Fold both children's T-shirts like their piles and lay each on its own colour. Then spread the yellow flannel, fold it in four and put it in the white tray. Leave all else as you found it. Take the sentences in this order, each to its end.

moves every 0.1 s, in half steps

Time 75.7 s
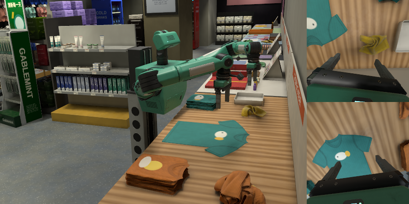C517 R579619621500600501447500415110e490578597 L646618722500600499553501585110e636576815

R498498501 L498498501
B498497502
B492490506
B484479512
B476469518
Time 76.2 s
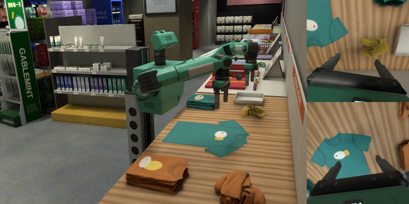C517 R576619621499600501449500414110e488578595 L640619724500600499551501586110e630576815

B471461522
B467455525
B463450528
B462449530
B464451529
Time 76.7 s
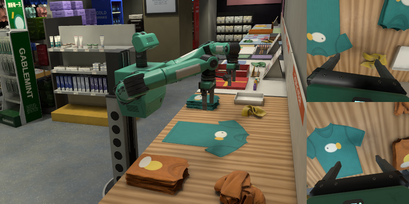C517 R560619618499600501457500410110e475578583 L615618726500600499543500590110e595576816

B466454527
B470460523
B476468518
B483477513
B490487508
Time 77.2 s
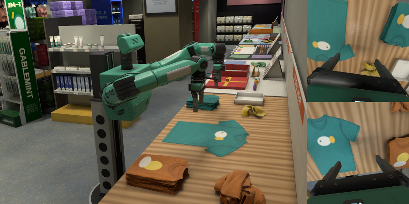C517 R547619613500600501465501406110e466578572 L592618725500600500535500594110e567576814

hold
hold
R500498504 L500500504
hold
hold
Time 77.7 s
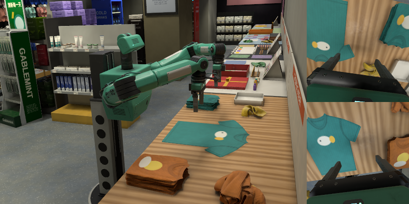C517 R548619614499600501465500406110e466578572 L593618726500600499535500594110e565576814

hold
hold
hold
R509498511500500500460 L488500497500500500460
R520498522500500500460 L476502489500500500460
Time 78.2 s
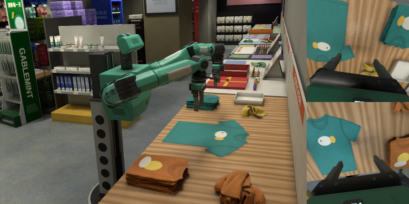C517 R548619614499600501465501406098e466578572 L592619726500600499535500594102e565576814

R535502535500500500460 L464506481500500500460
R547504545500500500469 L454512474500500500464
R562508554 L443518468
R570514564e579490549 L432522464
R575522568e584494554 L426526464e506494473
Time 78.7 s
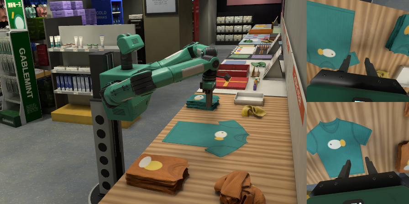C517 R565622629499600501465500406045e483576581 L576624717500600500535500594044e566576810

R576524568e583502558 L427530466e507494471
R573530565e579510558 L429534467e510498467
R572534563e575516559 L430538469e512502467
R571538559e571520559 L434540472e511504465
R567542556e567524561 L434542473
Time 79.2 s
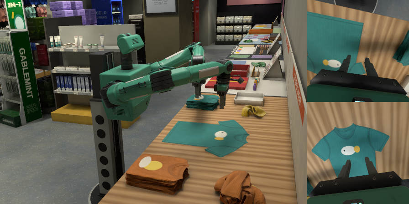C517 R584630644499600501465500406045e503578597 L560633709500600500535500594044e568574801

R564544553 L438542476
R563544551 L439544480
R562548550 L441548484
R559548547 L444550485
R555552542 L447552488
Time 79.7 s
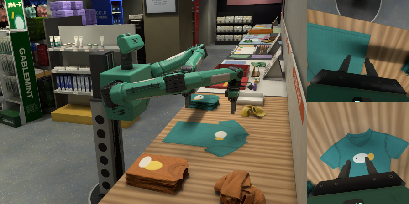C517 R603645659498600501465500406045e519586614 L543647704500600500535500594044e572577791

R553558538 L449558491e510516461
R550566535498500496500 L451562492
R546572532 L456562493
R537566526499498498500 L464556496
R528558521 L469548498
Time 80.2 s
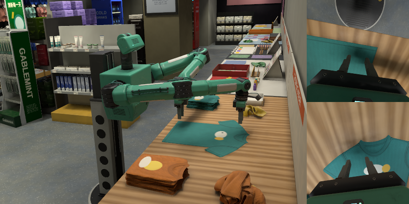C517 R615663668499600500466500406045e529599631 L531664702500600500535500594044e574583780

R521540513 L478534500
R513528510 L485524500
R504512505 L491512499
hold
hold
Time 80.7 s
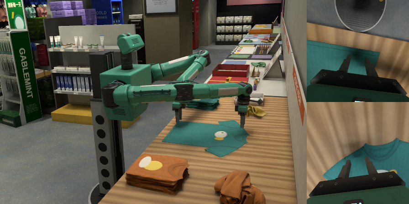C517 R618668669500600500466500406045e531604636 L529668702500600500535500594044e575586777

R497498499
hold
hold
L497498499
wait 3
R496504500 L496504500
R493510499 L492510501502498499500
R491516499 L492516501
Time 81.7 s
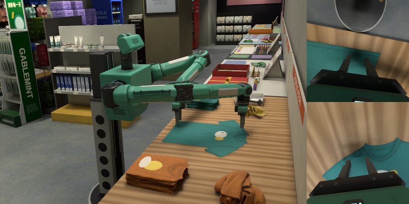C517 R618670669500600500466500406045e531604636 L528670702500600500534500594044e575586776

R489518500 L492518501e501504491
R490516502499500498500 L492518501e501506493
R491512499 L494514502
hold
L497500499
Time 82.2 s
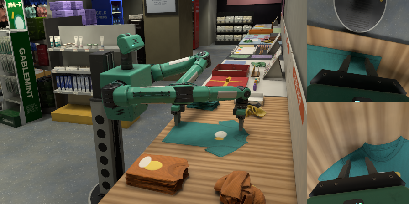C517 R616674669500600500466500406045e531606633 L527674703500600500534500594044e576588774

R498498501 L497498499
hold
hold
R496502502 L498502501
R496504502 L498504501
R497504499 L497504499
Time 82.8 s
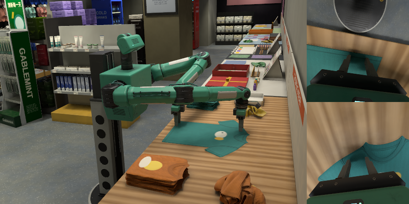C517 R616675670500600500466500406045e531606634 L527674703500600500534500594044e576588774

R497504499 L497504499
R497506499 L498504501
R497506499 L498504501
R498504501 L498504501
R498504501 L497504499
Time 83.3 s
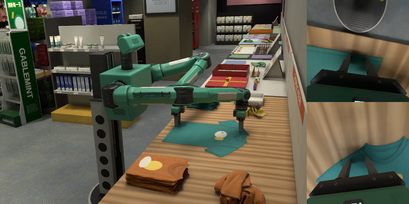C517 R616676670500600500466500406045e531607634 L527676703500600500534500594044e576589774

hold
hold
hold
R497498499
R497502499 L498502501
R497504499
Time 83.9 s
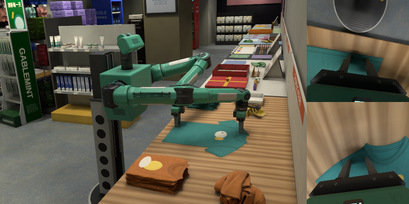C517 R616677670500600500466500406045e531608634 L527676703500600500534500594044e576590774

R497504499 L497502499
R497506499 L497504499
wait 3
L498504501
R497504499
hold
hold
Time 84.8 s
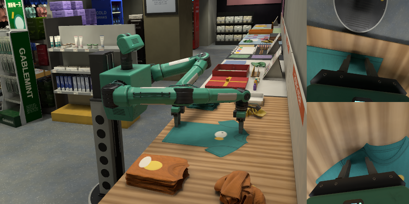C517 R616678670500600500466500406045e531608634 L527676702500600500534500594044e576590774

R497504499500500500490 L498504501500500500490
R497504499500500500490 L498504501502500499490
R497504499500500500490 L498504501502500499490
R497504499500500500490 L498504501500500500490
R497506499500500500490 L498504501500500500490
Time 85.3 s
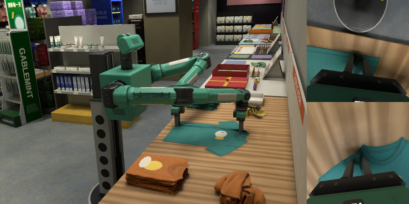C517 R616678670501600500466500406023e531608634 L527676702500600500534500594025e576590774

R497506499500500500490 L500502500502500499490
R497504499500500500490 L500504500502500499490
R497504499500500500492 L498504501500500500492
R497506499500500500493 L498504501500500500492
hold
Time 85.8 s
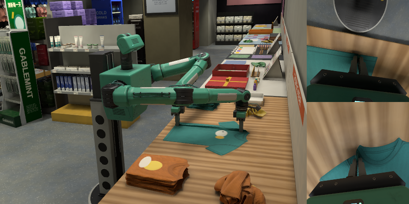C517 R616677670501600500466501406005e531608634 L527676702500600500534500594006e576590774

hold
R498504501
hold
L498502501
hold
L498504501
hold
hold
R496506500
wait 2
R498504501
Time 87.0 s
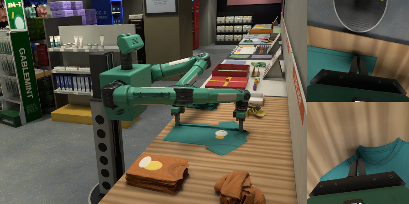C517 R616677670501600500466501406005e531608634 L527676702500600500534500594006e576590774

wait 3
R498506501
hold
hold
L498506501
R497504499
L498504501
hold
R498506501
hold
R496504502
hold
hold
R497506499 L498502501
hold
R498504501 L498504501
hold
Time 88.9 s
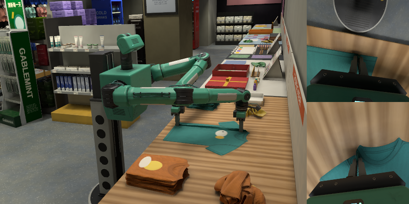C517 R616677670500600500466500406005e531608634 L527676702500600500534500594006e576590774

L498504501
hold
R497506499
hold
hold
hold
R498504501
hold
hold
R497506499
hold
hold
R498504501
hold
R497506499
hold
hold
R498504501
hold
hold
R497506499
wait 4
R497498497 L497498497
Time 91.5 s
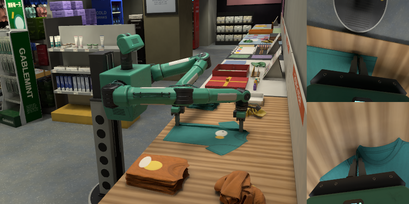C517 R616677670501600500466501406005e531608634 L527676702500600500534500594006e576590774

R495490493498502501500 L495490493
R495480487 L493480488500500500495
R491468484 L489470485
R490458481 L487462479
R489454474 L487456475500502500500
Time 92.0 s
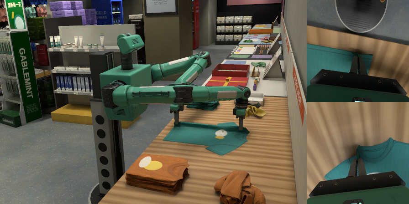C517 R615672666500600499465500406005e529604630 L525670699500600500534500594003e575587771

R488452471 L488452471
R487454469 L487454469
R487452469 L486454467e490474476
R486452467 L486454467e489474474
R485454465 L485456465e488476472
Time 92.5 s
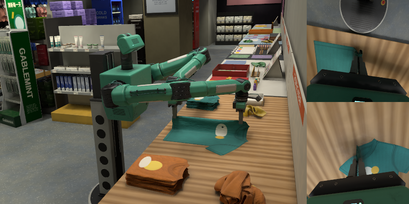C517 R612659658500600500465500406005e526597622 L522658691500600500535500594003e572579764

R485456465 L485456465
R485456465 L485456465
R484454463 L484456463
R484458463 L484458461
R484456461 L483460459
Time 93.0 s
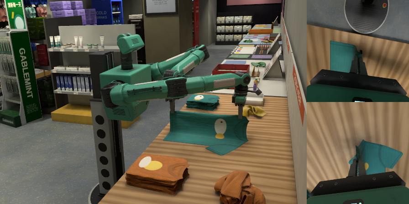C517 R609647648500600500465500406005e521591615 L518646680500600500535500594003e568573756

R483458459 L484460461
R483460459 L483460459
R483462459 L483464459
R482464462 L484466461
R485470465 L485470465e484486472
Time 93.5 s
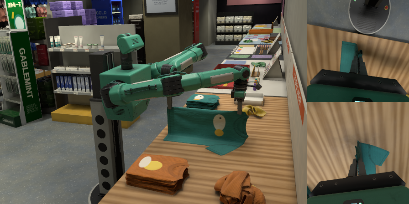C517 R605638637500600500465500406005e515586608 L515637670500600501535499594003e564569746

R488474472 L488476471
R489482479 L491482480
R493488488 L493488488
R498492494 L496494495
hold
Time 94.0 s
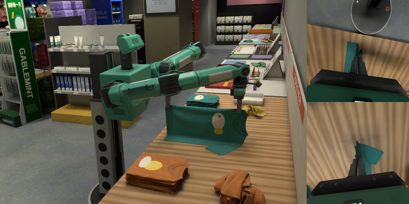C517 R602633631500600500465500406005e513584605 L512632664500600500535500594003e561567742

L499498503
hold
R496498502
hold
hold
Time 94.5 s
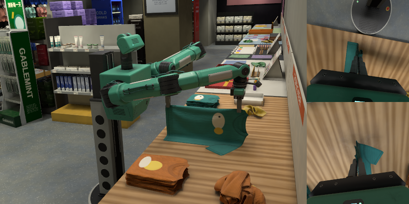C517 R602633631500600500465500406005e513584605 L512632664500600500535500594003e561567742

R499498503 L500500504
hold
hold
L497498503
hold
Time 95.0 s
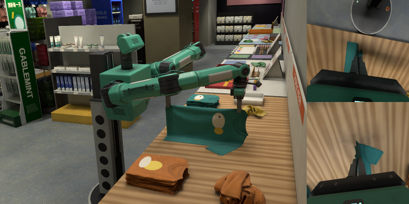C517 R602633631500600500465500406005e513584605 L512632664500600500535500594003e561567742

hold
hold
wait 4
R501500506 L501500506498500501500
R502504510498500501500 L502504510
R504508516 L503510516498500501500
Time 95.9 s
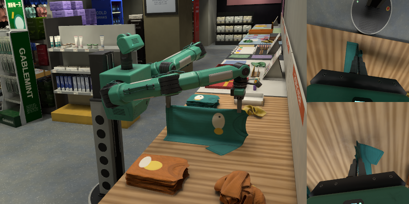C517 R603634632500600499465499406005e513584606 L513633665500600500535500594003e561568743

R504512520498500501500 L504512520496500502500
R506516525 L506516525494500502500
R508520529498500501500 L508520529494500502500
R510524533496500502500 L510524533494500502500
R510526535 L509526535494500502500
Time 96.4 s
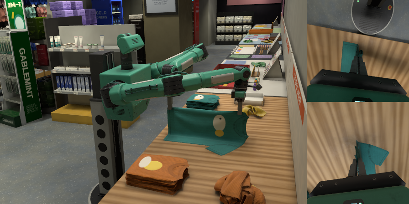C517 R605640639498600497465497406005e517587610 L515639672498600495535506594003e566571751

R511526537496498500500 L509528537494498502500
R510526535 L510526535494498502500e516514543
R511528537496500502500e523512538 L510526535494500502500
R510528535496500502500 L509528535493500503500
R510528535 L509530537493500503500
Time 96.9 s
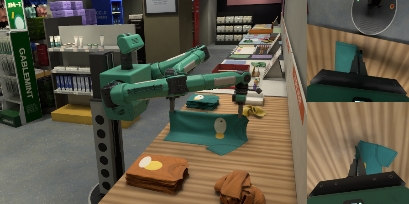C517 R609648648497600494466494406005e522590618 L518647682495599489534512593003e571575762

R510530535497500499500 L510528535494500502500
R510530535496500500500 L510528533494500502500
R510528533496500502500 L508530534493500503500
R510528533496500502500 L508530534493500503500
R510530533496500502500 L510530533493500503500
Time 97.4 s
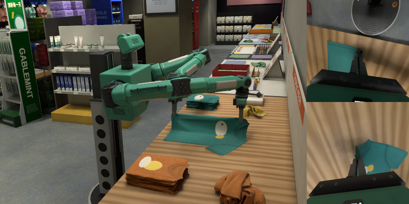C517 R612657658496600491466490407005e527594627 L522655691493598483533519592003e574583775

R510530533496500500500 L510530533492500501500
R509528531496500500500 L510530533492500501500
R509530531 L507532532493500503500
R509530531496500502500 L509532531493500503500
R509532531 L509532531491500504500
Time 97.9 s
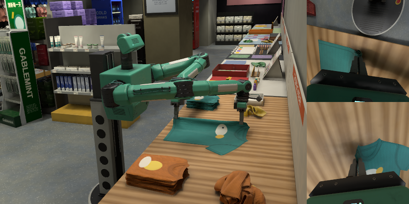C517 R615665666495599487466486407005e531600638 L525664699491596475533527591003e576592789

R509530531496500500500 L509530531491500504500e495528559
R507528527496500500500 L507528527493500503500e493524551
R506524524 L506524524494500501500e494528542
R505520517498500501500 L504522520496500502500e495526539
R504516514 L503518516496500502500
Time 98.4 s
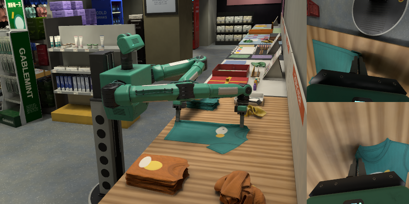C517 R618673673494599485466484407005e534606649 L527671706488594469532533589003e575599803

R500512511497500499500 L503512512496500502500
R499506507 L501508506
R499504503 L497504503
hold
hold
R496496500
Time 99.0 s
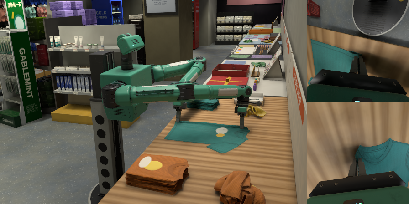C517 R619675675494599484466483408005e534609652 L528673708488594468532534588003e574601806

hold
hold
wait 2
R495496498 L497500497
L496500495
hold
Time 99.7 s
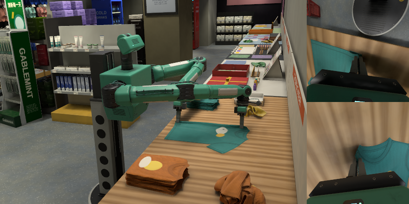C517 R618674675494599484466483408005e534608651 L528673708488594468532534588003e574601806

L497498499
hold
hold
R495498498500500500540 L497498499500500500540
L497498499500500500540
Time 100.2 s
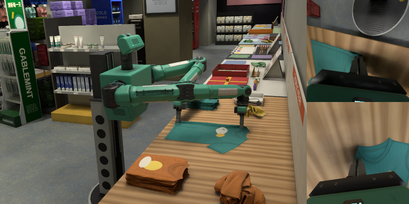C517 R618674675494599484466483408005e534608651 L528673707488594468532534588004e574601806

L497498499500500500532
hold
hold
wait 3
R497492499 L498494501
R498482501 L500484504
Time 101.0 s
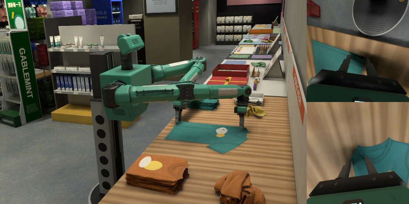C517 R618674674494599484466483408045e534608651 L528673708488594468532534588045e574601806

R497470503 L501470506
R497458503 L499456507
R496454500502500499500 L499454503504500498500
R493458494504500498500 L498462496509500496500
R490468481508500499500 L494470481515500494500e509454449
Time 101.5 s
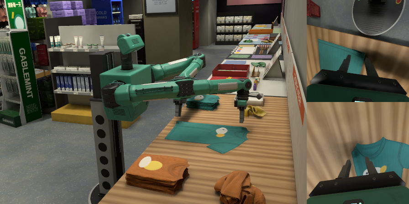C517 R618664675495599485466484407045e534603650 L528663709489595471532531589045e573595807

R484474463512500497500 L487474464518500492500
R477478445513500495500 L482478447522500491500
R471482432513500495500 L477482436524500490500
R470486430514500496500 L476486432524500490500
R475490435512500497500e470494424 L476492434525502492500
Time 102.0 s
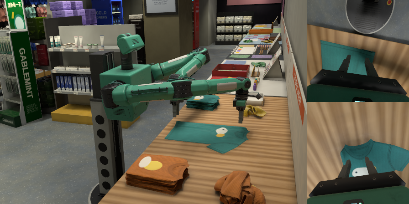C517 R613659660499600496466496406045e527598627 L524658695497599490534510594045e574582776

R476496438508500499500e471496436 L477496436519502494500
R476502443504500498500e476500447 L477500440509500496500
R477508445 L478506444
R480512448 L478514444
R481518450 L479518446e486510441
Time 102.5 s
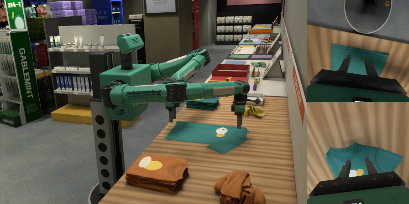C517 R607660646500600500466500406045e520597611 L519659680500600500535500594045e570580751

R481520456 L482520451
R483516466 L484516463
R489510479 L489512474
R493504490 L494506485
R497500497
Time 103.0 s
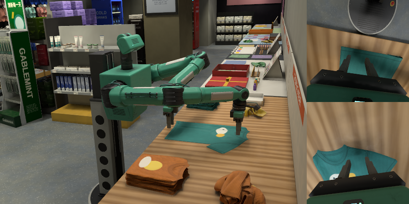C517 R604665636500600500466500406045e516599605 L515663669500600500535500594045e567583741

hold
hold
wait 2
L499500503
R502498504 L500500504
L500498504
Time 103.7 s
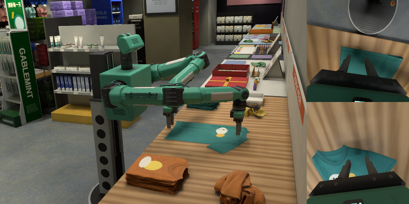C517 R604665636500600500466500406045e516599605 L515663669500600500535500594045e567583741

hold
hold
hold
R497506503 L499508503
R498516505 L500518504
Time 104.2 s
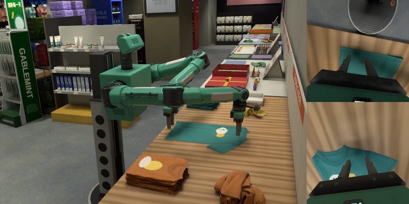C517 R604666636500600500466500406045e517599605 L515665669500600500535500594045e567583741

R501524506 L500526504
R502530506 L500530504
R501532506 L501534506
R501530506 L501532506
R500526504 L500526504
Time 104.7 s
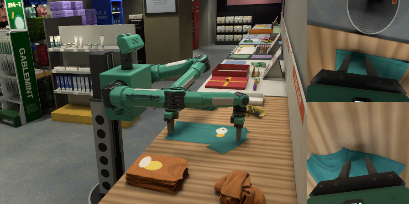C517 R605674637500600500466500406045e518604606 L515673670500600500535500594045e568588740

R497520503 L499520503
R499510503 L499510503
hold
hold
hold
R498498501 L498500501
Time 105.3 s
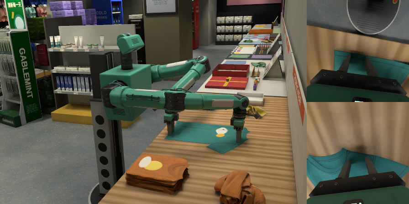C517 R605677638500600500466500406045e518605606 L515675670500600500535500594045e568590740

R498502501 L498502501
R498504501 L499504503
R498504501 L499504503
R498506501 L499504503
R498506501 L498506501502500499500
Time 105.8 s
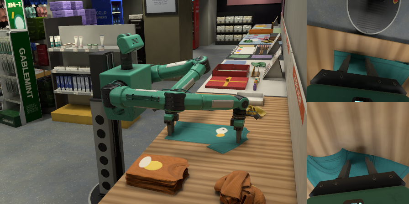C517 R605677638500600500466500406045e518606606 L515676670500600499535501594045e568590740

hold
L499504503
hold
hold
R498506501
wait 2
R499506503500500500490 L500504504500500500490
R499506507 L501504508
R499506509 L502504510500500500492
